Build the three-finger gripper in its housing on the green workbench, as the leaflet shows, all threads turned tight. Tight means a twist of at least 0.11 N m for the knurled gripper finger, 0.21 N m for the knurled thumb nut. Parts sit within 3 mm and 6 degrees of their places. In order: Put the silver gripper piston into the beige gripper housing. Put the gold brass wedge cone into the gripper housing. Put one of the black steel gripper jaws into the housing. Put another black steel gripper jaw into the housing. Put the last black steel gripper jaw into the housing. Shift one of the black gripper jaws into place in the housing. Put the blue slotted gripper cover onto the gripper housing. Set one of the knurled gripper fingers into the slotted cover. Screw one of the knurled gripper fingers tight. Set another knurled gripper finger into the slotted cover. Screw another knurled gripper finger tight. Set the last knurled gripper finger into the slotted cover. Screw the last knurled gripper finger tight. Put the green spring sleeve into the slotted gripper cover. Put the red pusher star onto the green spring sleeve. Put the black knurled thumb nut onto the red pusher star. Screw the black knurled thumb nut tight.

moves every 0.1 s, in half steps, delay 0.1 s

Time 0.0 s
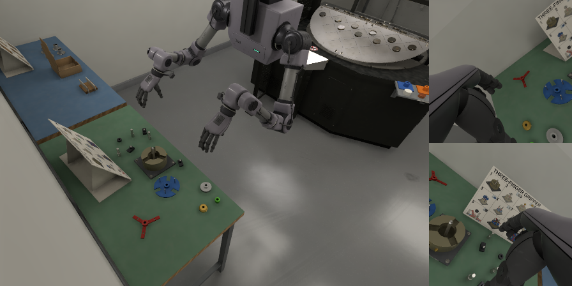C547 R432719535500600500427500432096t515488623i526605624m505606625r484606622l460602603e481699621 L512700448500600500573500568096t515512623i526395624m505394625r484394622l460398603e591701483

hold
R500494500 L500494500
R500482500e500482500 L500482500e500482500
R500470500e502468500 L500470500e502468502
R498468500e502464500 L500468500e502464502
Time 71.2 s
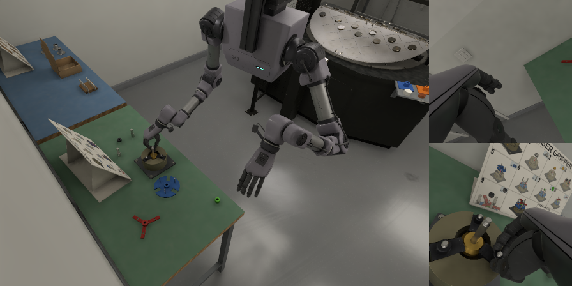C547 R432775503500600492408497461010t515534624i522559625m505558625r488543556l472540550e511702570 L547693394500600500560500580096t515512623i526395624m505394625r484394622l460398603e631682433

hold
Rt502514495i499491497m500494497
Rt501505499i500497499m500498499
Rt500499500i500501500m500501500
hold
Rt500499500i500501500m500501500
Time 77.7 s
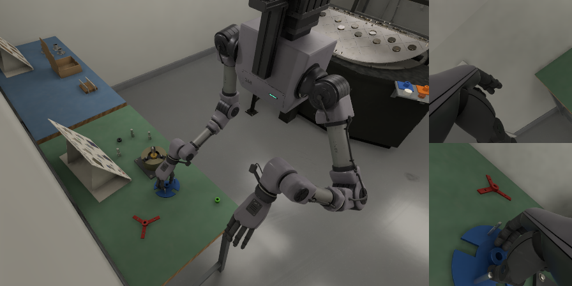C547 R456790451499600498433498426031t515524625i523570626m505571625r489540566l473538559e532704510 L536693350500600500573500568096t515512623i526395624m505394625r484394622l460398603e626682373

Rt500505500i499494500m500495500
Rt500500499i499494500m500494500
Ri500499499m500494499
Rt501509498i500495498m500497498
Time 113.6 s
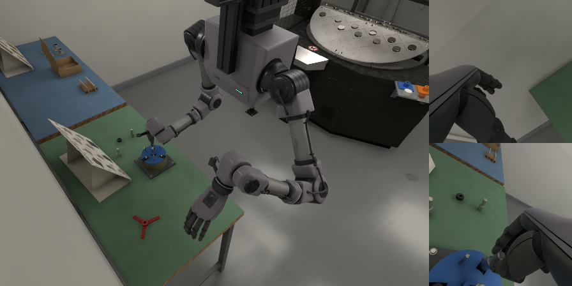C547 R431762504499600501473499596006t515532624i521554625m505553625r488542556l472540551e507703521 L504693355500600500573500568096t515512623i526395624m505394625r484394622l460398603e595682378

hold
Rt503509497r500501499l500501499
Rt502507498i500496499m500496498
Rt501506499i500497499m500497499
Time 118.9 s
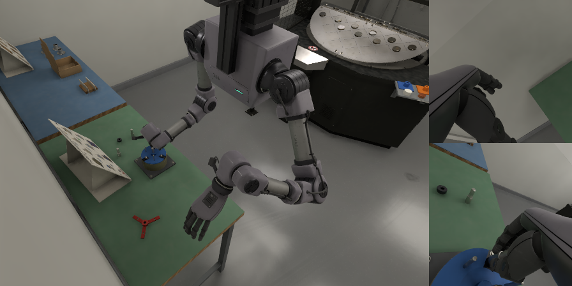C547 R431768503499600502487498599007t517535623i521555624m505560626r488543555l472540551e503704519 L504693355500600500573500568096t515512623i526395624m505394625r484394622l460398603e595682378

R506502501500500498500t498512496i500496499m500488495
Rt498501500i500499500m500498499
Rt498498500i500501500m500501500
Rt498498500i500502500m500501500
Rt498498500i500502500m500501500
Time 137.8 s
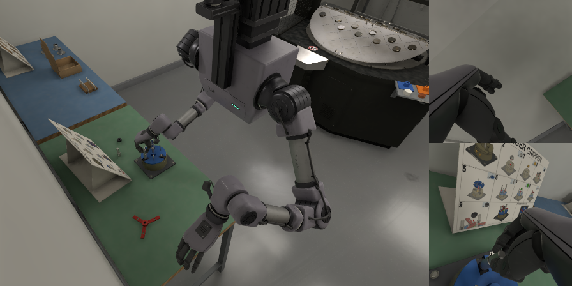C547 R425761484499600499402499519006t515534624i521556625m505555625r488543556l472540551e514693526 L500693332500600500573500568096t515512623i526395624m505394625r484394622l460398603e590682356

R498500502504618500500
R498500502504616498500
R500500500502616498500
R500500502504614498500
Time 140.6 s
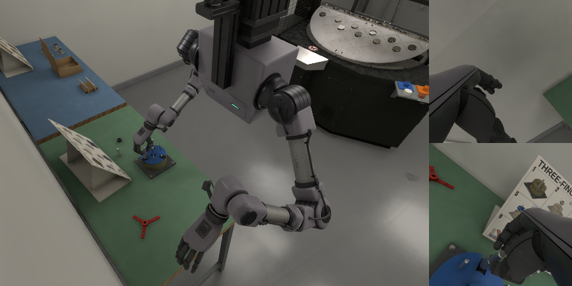C547 R426761483499600499432498427017t515531624i522563625m505563625r489540566l473538559e500681549 L500693333500600500573500568096t515512623i526395624m505394625r484394622l460398603e590682356

R500498500498410498500
R500498500498408498500
R500498502498404498500
R500498500498402498500
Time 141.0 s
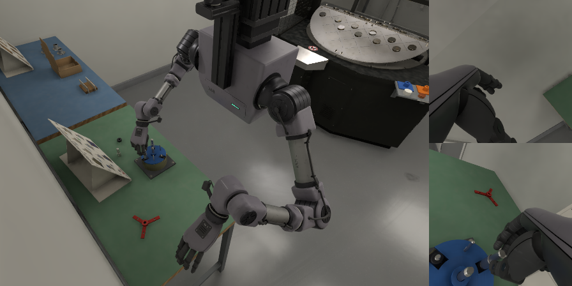C547 R426761484499600498494498400017t515531624i522563625m505563625r489540566l473538559e476671558 L500693333500600500573500568096t515512623i526395624m505394625r484394622l460398603e590682356

R500496500498396498500
R500496500500388496500
R500498500500386496500
R498498500500388498500
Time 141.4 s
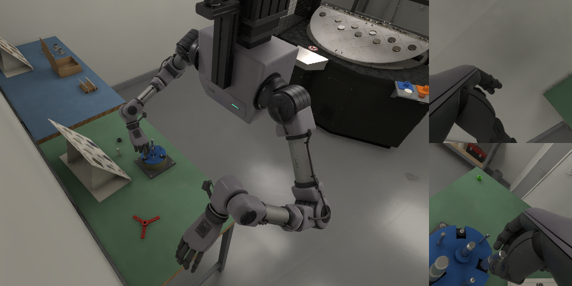C547 R426761484501600498566498425017t515531624i522563625m505563625r489540566l473538559e463676549 L500693332500600500573500568096t515512623i526395624m505394625r484394622l460398603e590682356

R498500502500384498500
R498498500502396498500
R500498498504440498500
R500498500504478498500
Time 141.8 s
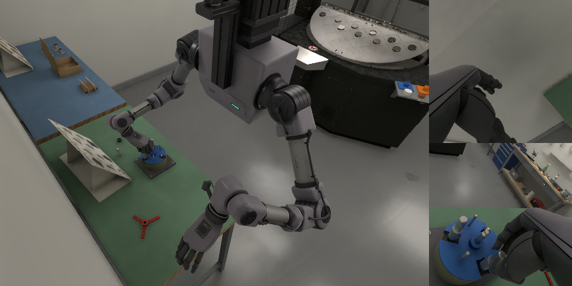C547 R426761484503600498600497492017t515531624i522563625m505563625r489540566l473538559e463692528 L500693332500600500573500568096t515512623i526395624m505394625r484394622l460398603e590682356

hold
hold
Rt500501500m500499500
Rt500504500i500497500m500496500
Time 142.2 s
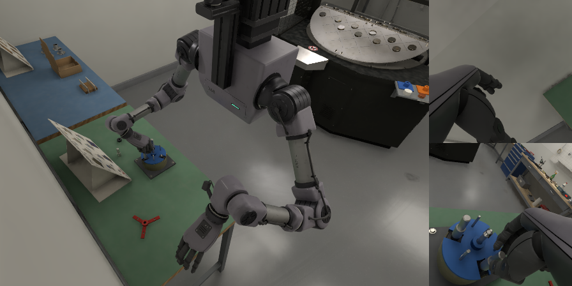C547 R426761484503600500600497496017t515531624i522563625m505563625r489540566l473538559e463694524 L500693332500600500573500568096t515512623i526395624m505394625r484394622l460398603e590682356

hold
Rt500503500i500497500m500496500
Rt500498500i500497500m500496500
Ri500497500m500496500
Ri500497500m500495500
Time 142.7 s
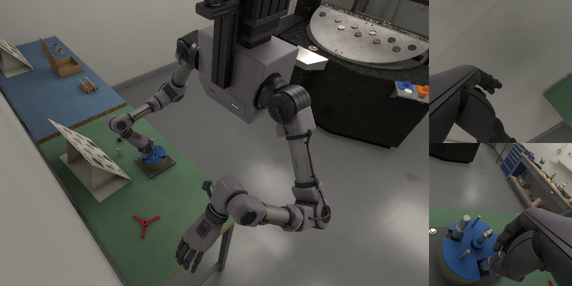C547 R426761484503600500600497496011t515533624i522559625m505558625r489540566l473538559e463694524 L500693332500600500573500568096t515512623i526395624m505394625r484394622l460398603e590682356

Ri500497500m500501500
R500500500i500497500
Ri500496500
Ri500496500
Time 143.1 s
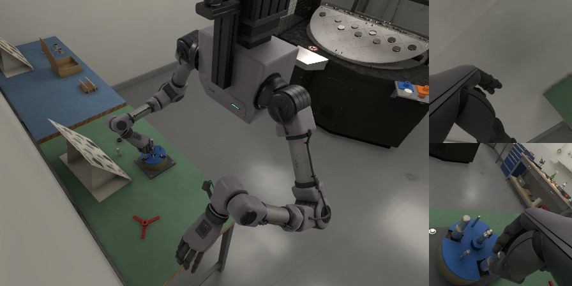C547 R426761484503600500600497496010t515531624i521556625m505557625r489540566l473538559e464694524 L500693332500600500573500568096t515512623i526395624m505394625r484394622l460398603e590682356

Rt500503499i500500499m500498499
Rt501507499i500499499m500496499r500500498l500500498
Rt500505499i500500499m500497499r500500497
R500500500500512500500i500498499l500500497
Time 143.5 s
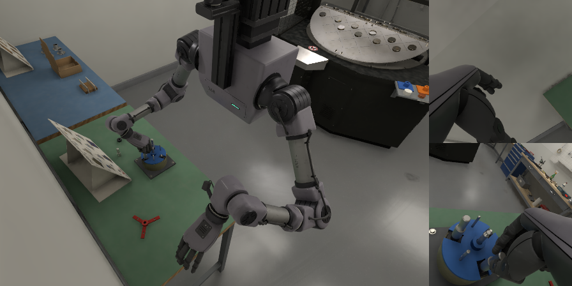C547 R426761484503600500600497496008t515533624i521555625m505557625r489540565l473538559e464694524 L500693332500600500573500568096t515512623i526395624m505394625r484394622l460398603e590682356

R500500500500552500500t500504499i500497499m500497498r500500497
R500500500500592500500t501506498m500496498r500500497l500500498
R500500500500612500500l500500498
R500500498498618500500t501507498m500495498r500501497l500500498
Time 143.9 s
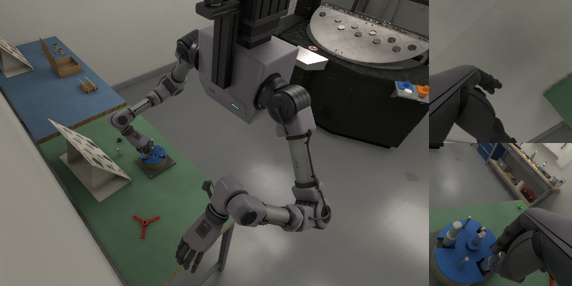C547 R426761484503600500592498462007t515533624i521554624m505557625r489540561l473538556e462688534 L500693332500600500573500568096t515512623i526395624m505394625r484394622l460398603e590682356

R500500498498616500500t501508498i500497499m500494498l500501498
R500500498498614500500r500501497l500501498
R498500498498610500500l500501498
R498500498498602502500m500494497r500501498l500501498
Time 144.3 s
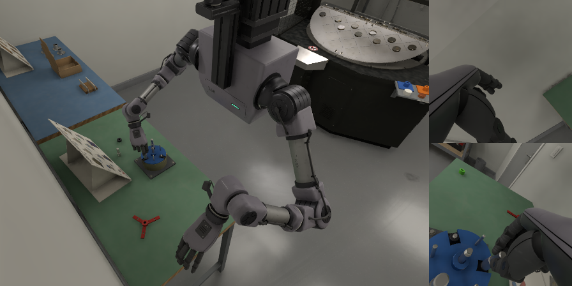C547 R426761484502600499531498405006t515534624i521553624m505557625r488541558l473539553e465672554 L500693333500600500573500568096t515512623i526395624m505394625r484394622l460398603e590682356

R498500498500596502500
R498500498500594502500r500501499l500501499
R498500498500590504500
R498500498500592504500
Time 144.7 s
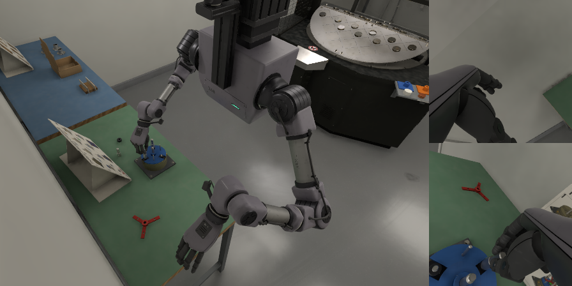C547 R426761483501600498460499408006t515534624i521553624m505556625r488542556l472540551e484674557 L500693332500600500573500568096t515512623i526395624m505394625r484394622l460398603e590682356

R498500498502596502500
R498500500502602502500
R498500500502612502500
R498502500502616502500
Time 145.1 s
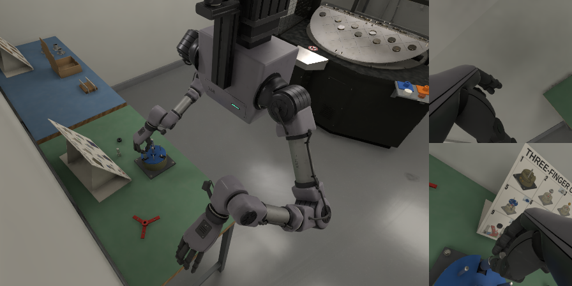C547 R425761483500600498410499456006t515534624i521553624m505556625r488543556l472540551e506685544 L500693332500600500573500568096t515512623i526395624m505394625r484394622l460398603e590682356

R498500502504616500500
R498500502504616500500
R500500502504616500500
R500500502504616500500
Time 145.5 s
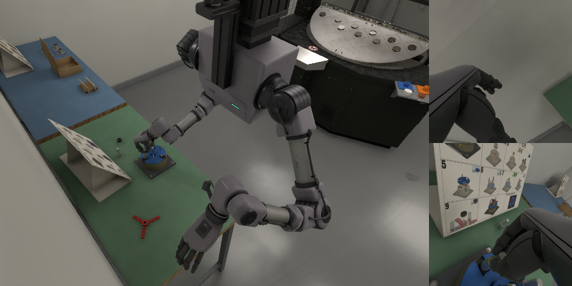C547 R425761483499600500408499539006t515534624i521553624m505556625r488543556l472540551e514696520 L500693332500600500573500568096t515512623i526395624m505394625r484394622l460398603e590682356

R500500502504614498500
R500500504502618498500
R502500502502612498500
R502498502504578496500
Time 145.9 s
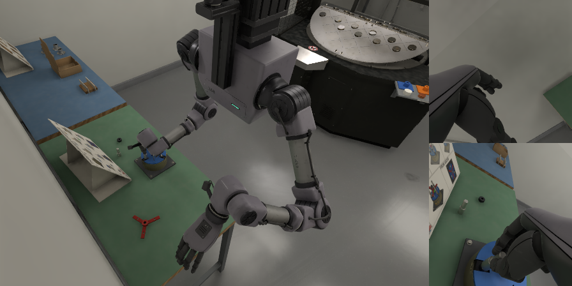C547 R425761484499600501470499595006t515534624i521553624m505556625r488543556l472540551e501703503 L500693332500600500573500568096t515512623i526395624m505394625r484394622l460398603e590682356

hold
R500500500502506498500
R500500500
Ri500499500m500495498
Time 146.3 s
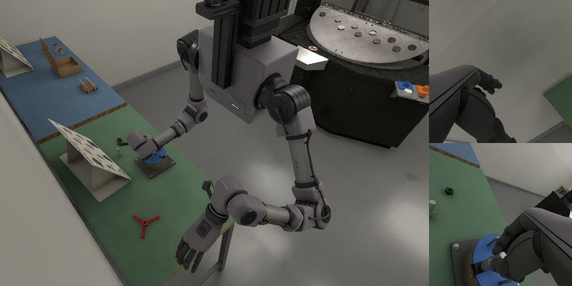C547 R425761484500600502504498600006t515534624i521553624m505556625r488543556l472540551e493704499 L500693332500600500573500568096t515512623i526395624m505394625r484394622l460398603e590682356

Rt500503499m500498499
Rt500499500i500500499m500501500
R500500500500494500500i500501500
R500500500500484500500t500499500m500501500
R502500500500452500500t500499500i500501500
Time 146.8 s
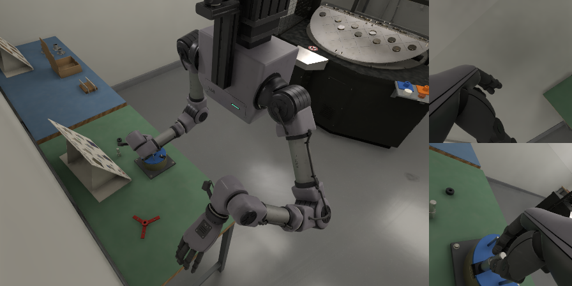C547 R425761484501600502502498600008t515532624i521554624m505558625r488543556l472540551e493704499 L500693332500600500573500568096t515512623i526395624m505394625r484394622l460398603e590682356

R502500500498414500500t500498500i500502500m500502500
R502502500498390500500t500497500i500503500m500503500
R500500500500388502500
R500498498500386502500
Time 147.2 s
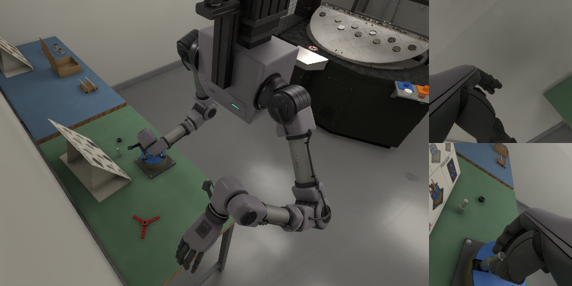C547 R425761484500600502449499586013t515530624i521556624m505560625r488543556l472540551e505702505 L500693332500600500573500568096t515512623i526395624m505394625r484394622l460398603e590682356

R502498498498386502500
R502500498496386502500t500501500i500504500m500502500r500498504l500499504
R502500498496386502500i500505501r500499505l501498505
R502498500496386502500i500505501m500502500r500499505l501498506
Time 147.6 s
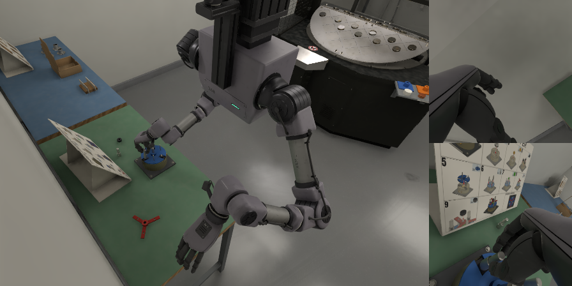C547 R425762483499600501402499519016t515529624i521558624m505561625r488542557l472540552e514694525 L500693332500600500573500568096t515512623i526395624m505394625r484394622l460398603e590682356

R502496500496386502500r500499506l500499504
R500498500496394502500l500500503
R500498500496400500500r500499504l500500502
R500498500498406500500
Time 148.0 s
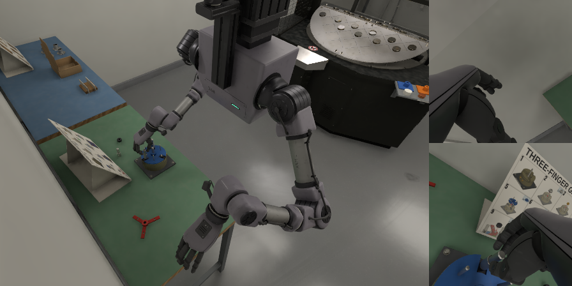C547 R425762483498600499419498441018t515530624i522563625m505563625r489540564l473538558e503683547 L500693332500600500573500568096t515512623i526395624m505394625r484394622l460398603e590682356

R500498500498408500500
R502498500498408498500
R500498502498406498500
R498498502498406498500
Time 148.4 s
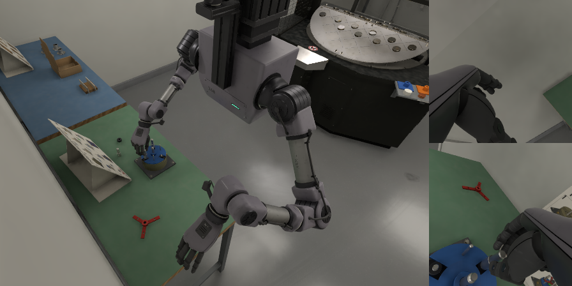C547 R426762483499600498477498403018t515530624i522563625m505563625r489540566l473538559e479672557 L500693332500600500573500568096t515512623i526395624m505394625r484394622l460398603e590682356

R500496500498398498500
R500496500498390498500
R500498500500388496500
R500498500500386496500
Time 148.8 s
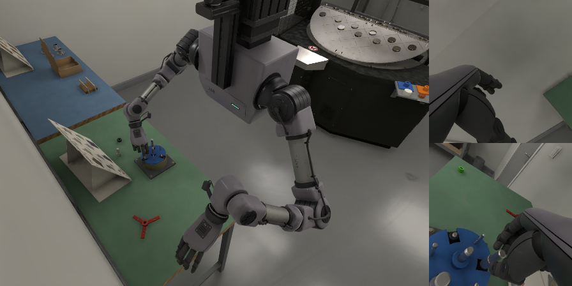C547 R426762484500600498549498413018t515530624i522563625m505563625r489540566l473538559e464674551 L500693333500600500573500568096t515512623i526395624m505394625r484394622l460398603e590682356

R498498500500388498500
R498500502502386500500
R498498498502414498500
R500498496502462496500
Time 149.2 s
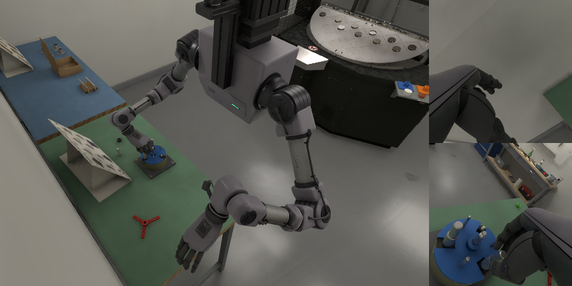C547 R426762484502600498598498479018t515530624i522563625m505563625r489540566l473538559e463690530 L500693333500600500573500568096t515512623i526395624m505394625r484394622l460398603e590682356

R498498502
hold
R500500500502500500500t500499500
Rt500503500i500496500m500496500
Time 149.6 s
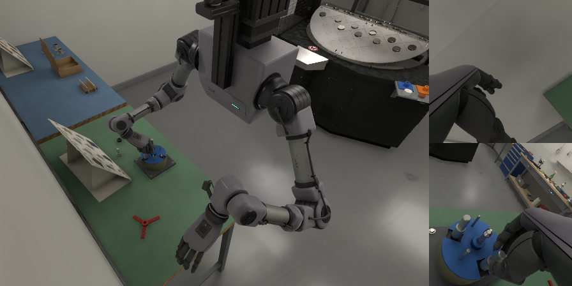C547 R426761484504600499600496496018t515530624i522563625m505563625r489540566l473538559e463694524 L500693332500600500573500568096t515512623i526395624m505394625r484394622l460398603e590682356

Rt500504500i500495500m500495500
Ri499495500m500495500
Rt500503500i499494500m500495500
Rt500504500i499494500m500495500
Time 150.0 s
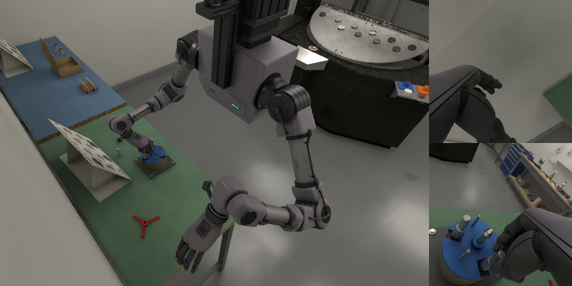C547 R426761484503600500600497496011t515533624i521559625m505559625r489540566l473538559e463694524 L500693332500600500573500568096t515512623i526395624m505394625r484394622l460398603e590682356

Rt500499501i499494500m500499500
Rt500503499i500498499m500498499
Rt501508497i500497498m500497498r500500498l500500498
Rt501511496i500497497m500496497r500500497
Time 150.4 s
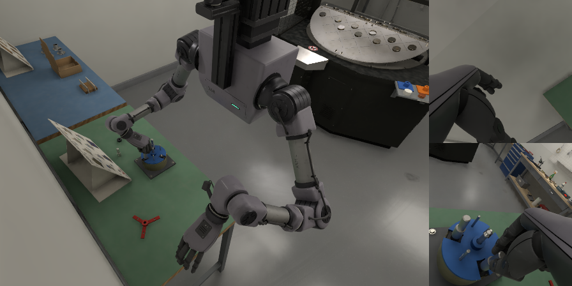C547 R426761484503600500600497496008t515532625i521554626m505557626r489540566l473538559e463694524 L500693332500600500573500568096t515512623i526395624m505394625r484394622l460398603e590682356

Rt501508498i500497498m500497498r500500497l500500497
R500500500500528500500i500495498m500495498r500500497
R500500498500574500500r500500497l500500498
R502500500500606500500t501508498r500500497l500500498
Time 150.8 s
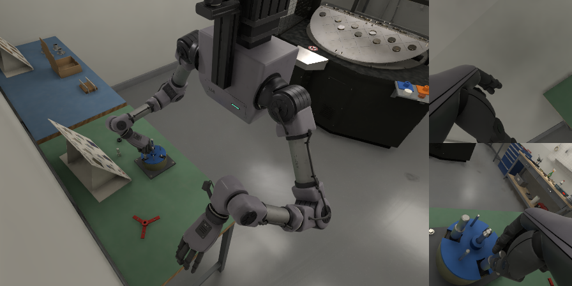C547 R426762484503600500599497488006t515534624i521555625m505557625r489540563l473538556e463693526 L500693332500600500573500568096t515512623i526395624m505394625r484394622l460398603e590682356

R502500498500616500500t501510497m500495498r500500497l500500498
R500498498500616500500t501511497i500494499m500494498r500501497l500501498
R500500498498618500500l500501498
R500500498498614502500r500501498l500501498
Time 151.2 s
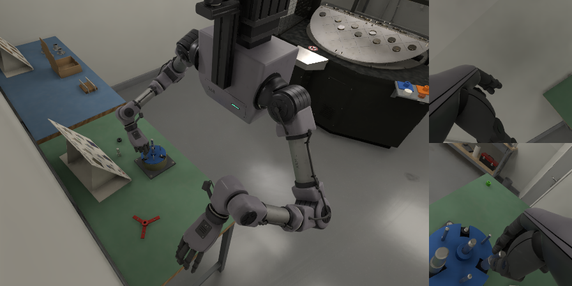C547 R426761484502600499560498420006t515535624i521555625m505557625r489540559l473538554e463678548 L500693332500600500573500568096t515512623i526395624m505394625r484394622l460398603e590682356

R498500500498608502500r500501498l500501498
R498500498498598502500
R498500498498594502500
R498500498500592502500t502512496r500501500l500501499
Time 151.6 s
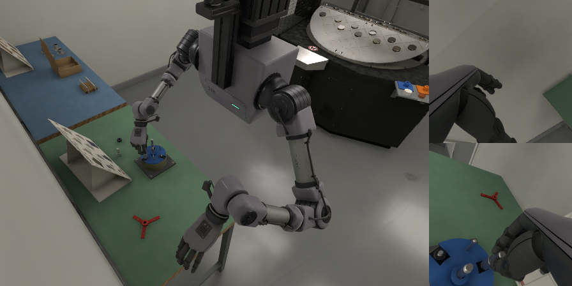C547 R426761483501600498485499401006t515534624i521554626m505556626r488542556l472539551e475671558 L500693332500600500573500568096t515512623i526395624m505394625r484394622l460398603e590682356

R498500498500590502500
R498500498500592502500
R498500498502594502500
R498502500502606502500
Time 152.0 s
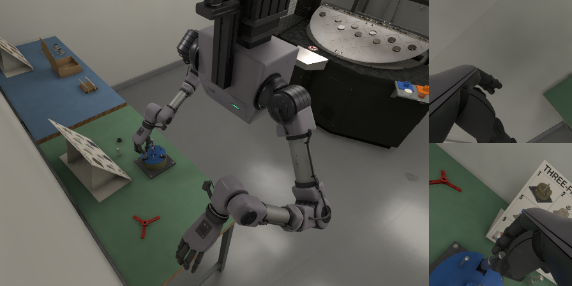C547 R425761483500600498427499432006t515534624i521554626m505556626r488543556l472540551e498680550 L500693332500600500573500568096t515512623i526395624m505394625r484394622l460398603e590682356

R498502500502612502500
R498500500504618502500
R498500502504616500500
R498502502504618500500
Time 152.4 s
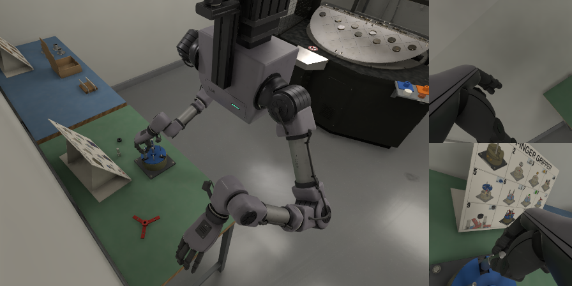C547 R425761483499600499400499506006t515534624i521554626m505556626r488543556l472540551e513692530 L500693332500600500573500568096t515512623i526395624m505394625r484394622l460398603e590682356

R498502502504614500500
R500500502502614500500
R502500504502614498500
R502502504504614498500
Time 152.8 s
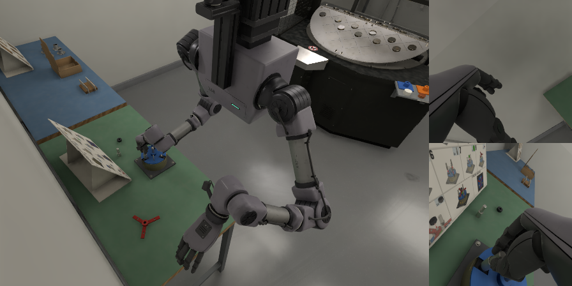C547 R425761484499600500440499580006t515534624i521554626m505556626r488543556l472540551e508701508 L500693332500600500573500568096t515512623i526395624m505394625r484394622l460398603e590682356

R502500502504600498500
R502500502502558496500
R500500502502520496500
hold
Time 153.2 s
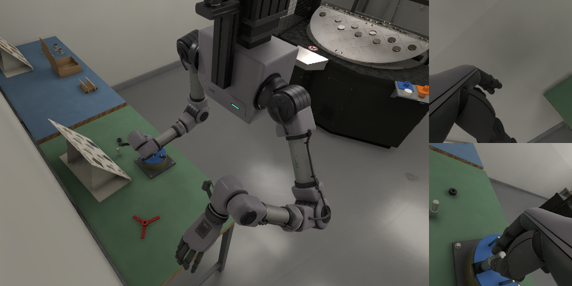C547 R425762484500600502502498600006t515534624i521554626m505556626r488543556l472540551e494704499 L500693332500600500573500568096t515512623i526395624m505394625r484394622l460398603e590682356

hold
Rt501508498i500497499m500496498
R500500500500498500500t500502500i500499500m500499500
R500500500500492500500t500499500i500501500m500501500
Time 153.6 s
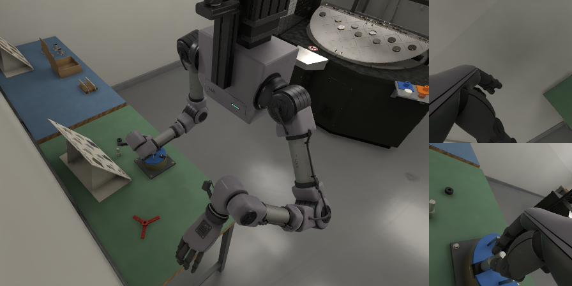C547 R425761484501600503504497600006t514534624i521554626m505556626r488543556l472540551e493704499 L500693332500600500573500568096t515512623i526395624m505394625r484394622l460398603e590682356

R502500500500480500500
R502502500500446502500t500500499i500501500m500501500
R502502500498414502500t500500499i500502500m500501500
R504500500498400500500t500497500i500504500m500504500
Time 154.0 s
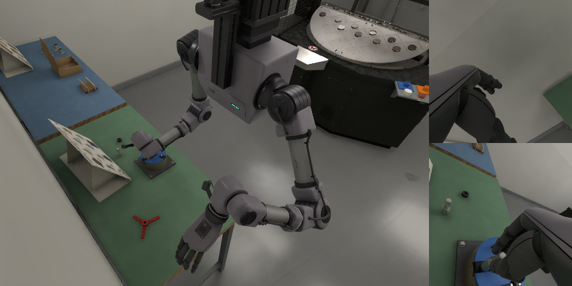C547 R425762484500600502476498597009t515532624i521555626m505558626r488543556l472540551e498704500 L500693332500600500573500568096t515512623i526395624m505394625r484394622l460398603e590682356

R502498500500394502500t500492500i501509500m500508500r500499504l500499503
R500500500500392502500t500489500i501512500m500509500r500499505l500499504
R500500500498392502500t500493500i501509500r500499505l500499505
R500498500498392502500t500499500r500499505l500499505
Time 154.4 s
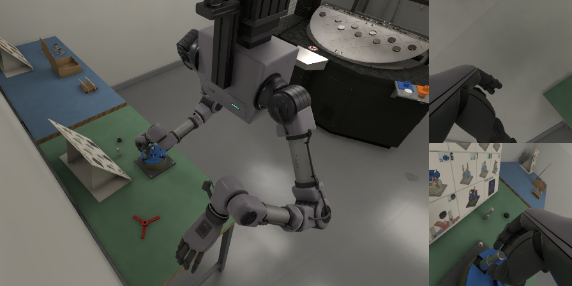C547 R425762484499600502414498551028t515523624i522566626m505566626r488541560l473539554e512699513 L500693332500600500573500568096t515512623i526395624m505394625r484394622l460398603e590682356

R500500500496394502500t500503500r500499505l500499504
R500506498496392502500t500504500l500499503
R500514500496394502500
R502516500496404500500
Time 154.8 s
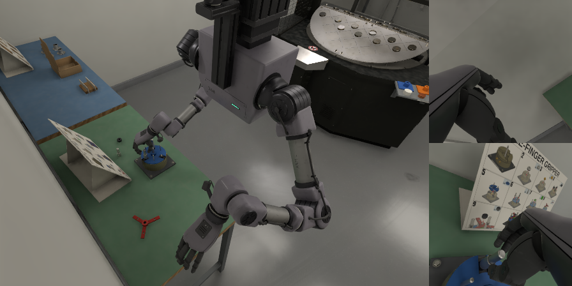C547 R425763484498600500403498475028t515525624i522568626m505568626r489540566l473538559e511689535 L500693333500600500573500568096t515512623i526395624m505394625r484394622l460398603e590682356

R500516500498408500500
R498514498498412500500
R498516500498414500500
R498514500498424500500
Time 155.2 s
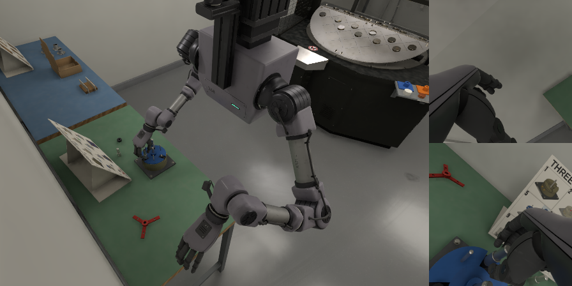C547 R425767483499600499440498420027t515526624i522568626m505568626r489540566l473538559e497682548 L500693332500600500573500568096t515512623i526395624m505394625r484394622l460398603e590682356

R500506498496452498500
hold
hold
R500500500500500500500
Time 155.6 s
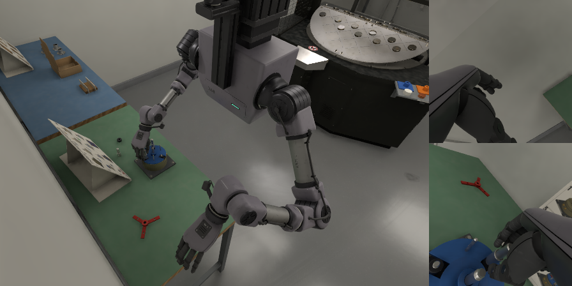C547 R425768483500600497465497406027t515526624i522568626m505568626r489540566l473538559e485678553 L500693332500600500573500568096t515512623i526395624m505394625r484394622l460398603e590682356

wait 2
Rt500501500i500496499m500497499
Rt500504500i499494499m500494499
hold
Rt500504500i500496500m500495500
Rt500504500i500497500m500496500
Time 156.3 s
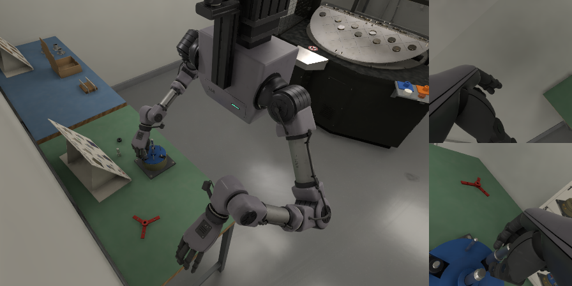C547 R425768483500600497465497406019t515529624i522563625m505563625r489540566l473538559e485678553 L500693332500600500573500568096t515512623i526395624m505394625r484394622l460398603e590682356

Ri500497500m500496500
Rt500499500i500496500m500495500
Ri500501500m500495500
Rt501506498i500499499m500499499
